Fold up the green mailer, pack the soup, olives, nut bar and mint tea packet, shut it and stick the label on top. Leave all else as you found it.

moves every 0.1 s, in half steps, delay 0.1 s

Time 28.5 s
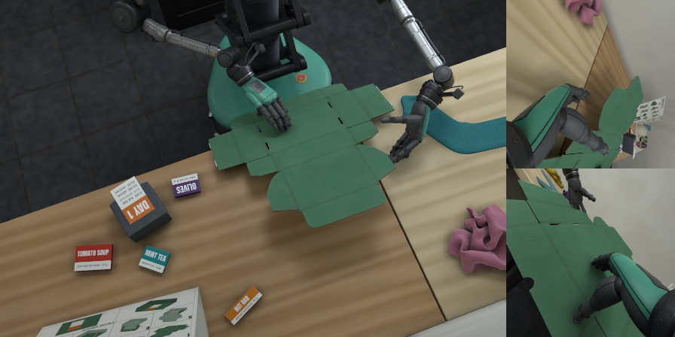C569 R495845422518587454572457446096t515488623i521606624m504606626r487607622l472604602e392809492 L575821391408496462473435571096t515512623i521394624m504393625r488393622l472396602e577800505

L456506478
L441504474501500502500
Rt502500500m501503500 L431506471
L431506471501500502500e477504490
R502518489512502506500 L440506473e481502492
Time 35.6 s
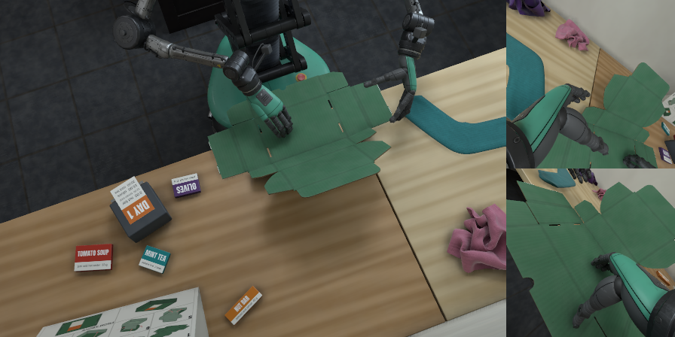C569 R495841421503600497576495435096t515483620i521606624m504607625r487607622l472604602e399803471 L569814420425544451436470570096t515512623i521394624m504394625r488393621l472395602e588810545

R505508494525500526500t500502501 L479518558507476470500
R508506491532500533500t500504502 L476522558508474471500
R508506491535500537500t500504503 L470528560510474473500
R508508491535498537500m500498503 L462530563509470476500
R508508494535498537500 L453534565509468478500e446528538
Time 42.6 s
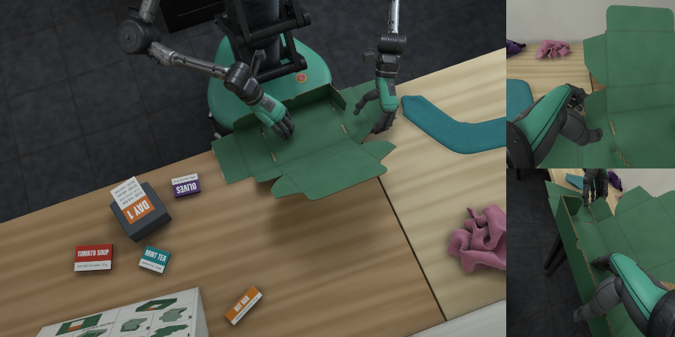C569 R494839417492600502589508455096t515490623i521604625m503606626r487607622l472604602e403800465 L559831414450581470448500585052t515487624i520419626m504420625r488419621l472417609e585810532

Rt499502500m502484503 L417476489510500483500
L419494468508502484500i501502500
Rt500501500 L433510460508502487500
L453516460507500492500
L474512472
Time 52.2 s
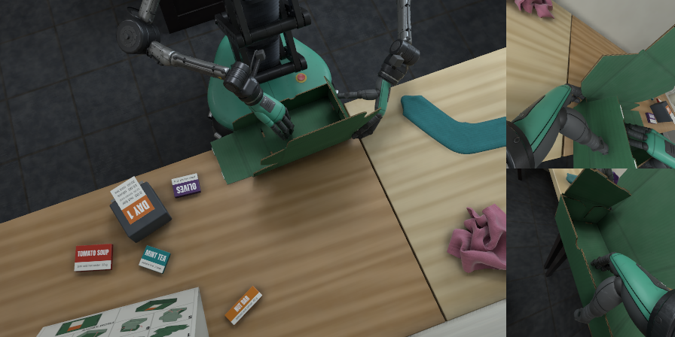C569 R494839417492600502589508456096t515492622i521604625m504605626r487607622l472604602e402799465 L548822412410538479464463586096t514512623i521394624m504393625r488393622l472396602e589805527

L471518494494466479500t502500500
Rm502488501 L474524499488470474500i500501500
L481528502486478471500t501498501
Rm502488502 L488526501489480468500i500502501
L500516497496474471500
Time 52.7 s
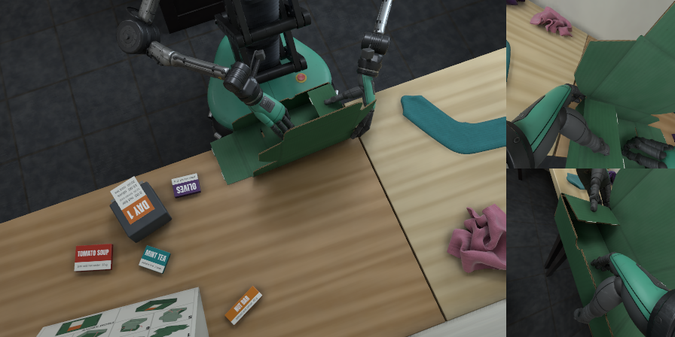C569 R494839417492600502589508456096t515492622i521604625m504605625r487607622l472604602e402799465 L544827411427552456439479576096t518514623i521394624m504394625r488393622l472396602e586809532

Rm502488502 L509508496502466473500t497497501
L515504494506464475500i501502500
Rm501488502 L515504494508466477500t496496501i501500500
Rt501500500m501488503 L514504492506468481500t496495501i500498499
L511504494504476485500t495494502
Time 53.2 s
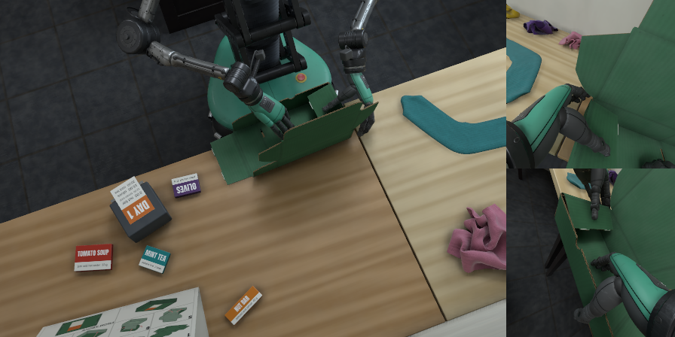C569 R493839417492600502589509456096t516492622i521604625m504606625r487607622l472604602e403799464 L548828410455567441417492555096t518515622i522395624m504394625r488393622l472396602e575816531

Rm501489503
Rt499500500 Lt495494502
Lt495493501
hold
Lt496493502
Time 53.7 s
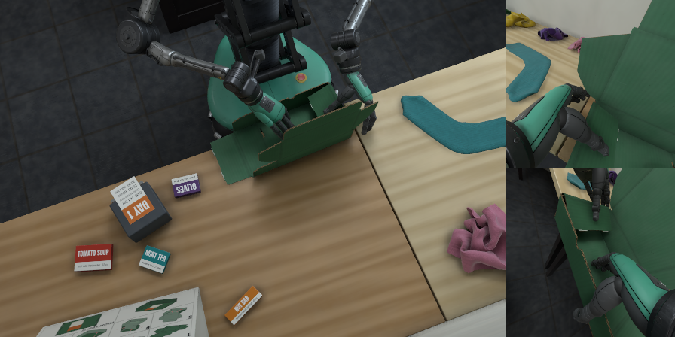C569 R493839417492600502589509456096t516492622i521604625m504606625r487607622l472604602e403799464 L548828410460569439414494550096t515513622i521394624m504394625r488393622l472396602e573817530

hold
Lt496494502
Rt499500500m502489503
L503506498502496499500t498492502i500509502m500504500r500504500l500503502e504498495
L502506503505488494500t500495501i500510501m500505500r500505500
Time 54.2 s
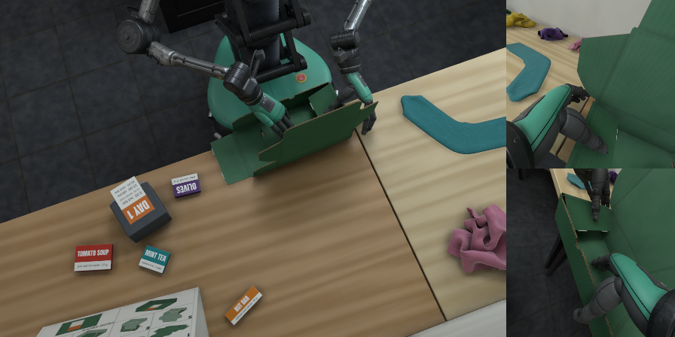C569 R493839417492600502589509456096t516492622i521604625m504606625r487607622l472604602e403799464 L548828410460569439414494550096t515511623i521394624m504394625r488393622l472396602e573817530

L500506510508482491500t500494501i500508501m500505500l500504502
Rt498500500 L497506512510480490500t499493501i500505500m500505500r500504500l500504502
L495506514510480490500t498493500i500506500m500505500r500504500
Rm501490503 L495506514510478490500t497494500m500505500r500504500l501500500
L492506513510478490500t497494500i500505500m500505500r500504500l500501500
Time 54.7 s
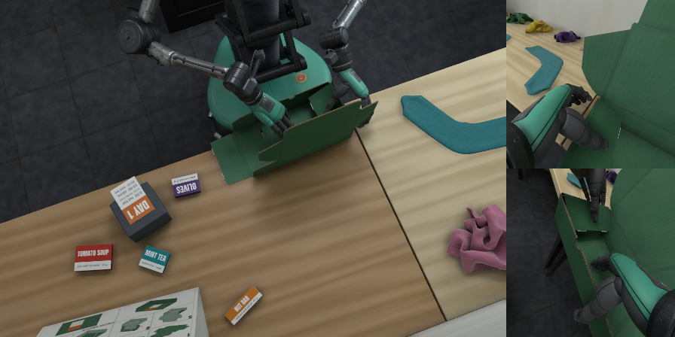C569 R493839417492600502589509456096t515491622i521604625m504606625r487607622l472604602e402799464 L547829414475576439406497535082t519504624i521409625m504403625r488401622l472401605e568818526

Rt499501500 L491508512510478490500t496493500i500506500m500505500r500504500
L491508512510478490500t496494500i500506500m500505500r500505500l500500501
L491508512510480490500t496494500i500505500m500505500r500505500l500502501
L493506510510480490500t496494500i500505500m500505500r500505500l501508503
L492508509512482489500t495494500i500505500m500505500r500505500l500503501
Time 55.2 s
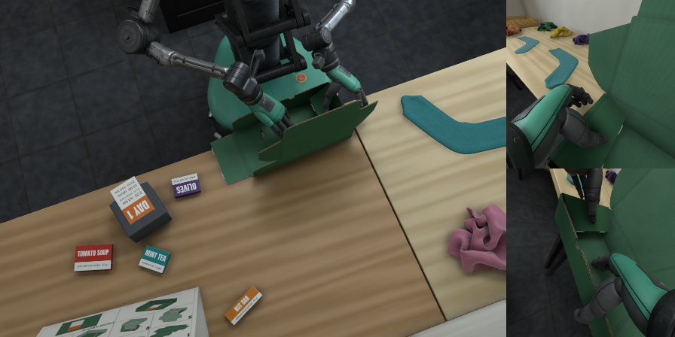C569 R493839417492600502589508456096t515492622i521604625m504606625r487607622l472604602e402799464 L545829418491581442402502518066t520495624i521417625m504411625r488409622l473407608e561819522

L493512508510484487500t495495500i500505500m500505500r500505500l500503501
Rm501491502 L495514506511488484500t495495500i500505500m500505500r500505500l499504500
L496516505511490484500t496495500i500505500m500505500r500505500l499504500
L495516504511492482500t496501500i500505500m500505500r500505500l499501499
Rt500500501m501491503 L495518504510492483500i500505500m500505500r500505500l499498499e491492482
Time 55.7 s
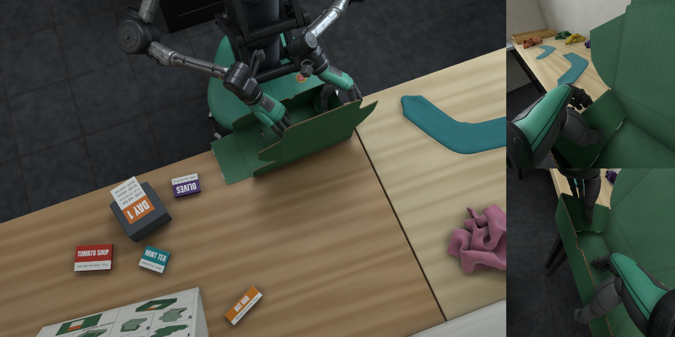C569 R493839417492600502589509456096t515492622i521604625m504606625r487607622l472604602e402799464 L544831420507586449401512508052t519489624i521425625m504419625r488417622l473417611e556819517

Rt500500501 L497516502510494483500i500505500m500505500r500505500l499497498
Rt500501500 L498510501510496483500i500505500m500505500r500505500l499495498
L497508500508498481500i500505500m500505500r500505500l499492498
L496506498507500482500i500505500m500505500r500505500
L496506498506500485500i500499500m500505500r500505500
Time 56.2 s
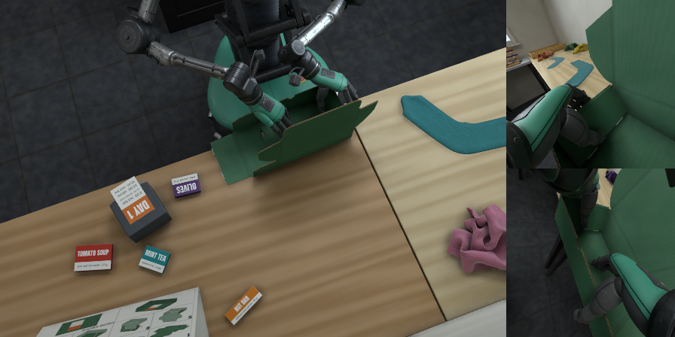C569 R493839417492600502590508456096t516492622i521604625m504606625r487607622l472604602e402799464 L543833421520587455403525506049t518492624i521431626m504426625r488424622l473413610e555817514

L496506498506500491500m500505500r500505500
Rm502492502 Lm500505500r500505500
L499506498m500505500r500505500
Lm500505500r500505500
Lm500505500r500505500
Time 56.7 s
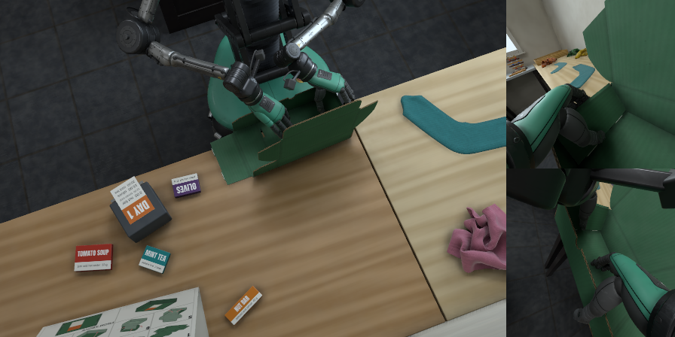C569 R493839417492600502589509456096t516492622i521604625m504606625r487607622l472604602e402799464 L543834422525587458405530506046t518492624i521428626m504435625r488432622l472410609e553817513

L502504496m500505500r500505500
L505502496m500505500r500505500
L508502497m500503500r500505500
L509502496t499484499i500507499m500502499r500502500
L509502496t500466494i500515496m500505497l500501500
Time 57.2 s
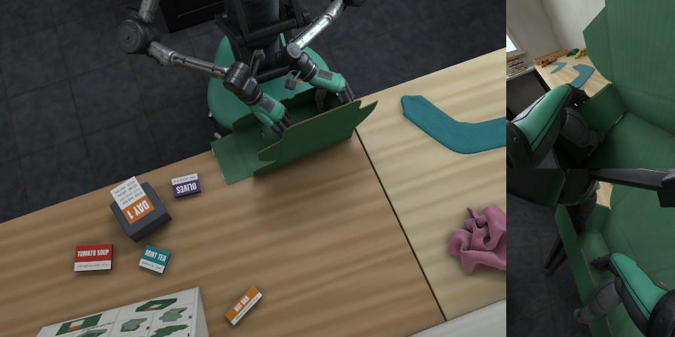C569 R493839417492600502589509456096t516492622i521604625m504606625r487607622l472604602e402799464 L543834422524587458405530507043t517493624i521429625m504440626r488439622l472410609e554817513

Rm501492502 L508500497t502453487i499522493m500510495l500502501
L505500496t502464488i499521492
Rt499500500m501493503 Lt500467487i499528489m501514495r500502500l500502501
Lt499468487i500528489m501514495r500507500
Lt499468487i499528489m501514495r500508500l500501500
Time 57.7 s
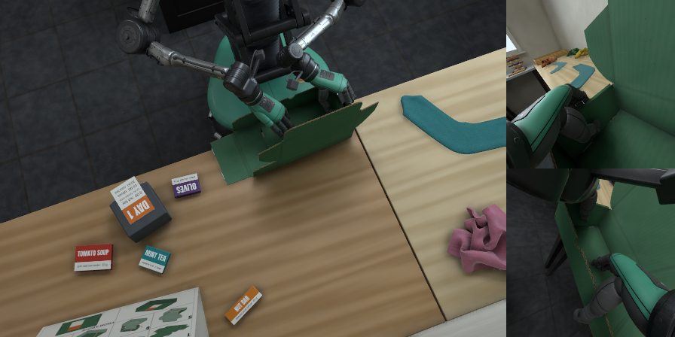C569 R493839417492600502589509456096t516492622i521604625m504606625r487607622l472604602e402799464 L545834422525587458405530506013t519471622i522438624m505447623r488440622l472412610e554817513

L498500497t500470487i498527488m500513495r500508500l500499500
Lt500474488i499526489m501513495r500507500
hold
Lm499514493
hold
